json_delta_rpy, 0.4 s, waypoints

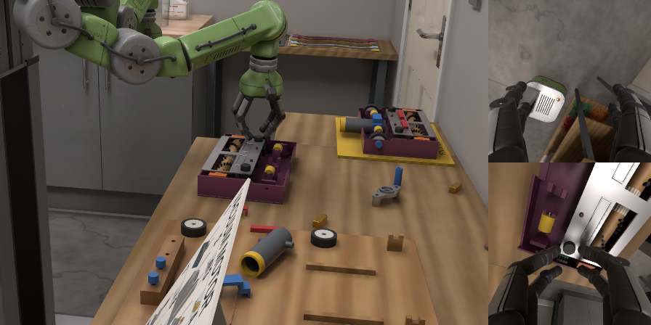R 451 110 67, -5 13 -99, -93 -37 0, 25, tips 18 -21 146, 18 21 147, -18 20 147, -18 -20 147. L 90 529 85, 0 0 -100, 92 39 0, 126, tips 18 74 147, 18 -74 147, -18 -74 147, -18 74 147. Base. Camera 557 -1329 524, -9 93 -35, 99 11 4

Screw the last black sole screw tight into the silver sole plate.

{"right": {"position": {"x": -9.8, "y": -11.5, "z": -0.3}, "rotation": {"roll": 0.4, "pitch": -0.1, "yaw": 52.8}, "thumb": {"thumb_x": 0.0, "thumb_y": -0.2, "thumb_z": 0.0}, "index": {"index_x": 0.0, "index_y": -0.5, "index_z": 0.2}, "middle": {"middle_x": 0.0, "middle_y": 0.7, "middle_z": -0.1}, "ring": {"ring_x": 0.0, "ring_y": -0.4, "ring_z": -0.1}}, "left": {"position": {"x": 0.0, "y": 0.1, "z": -0.7}, "rotation": {"roll": -0.1, "pitch": -0.1, "yaw": 0.0}}}
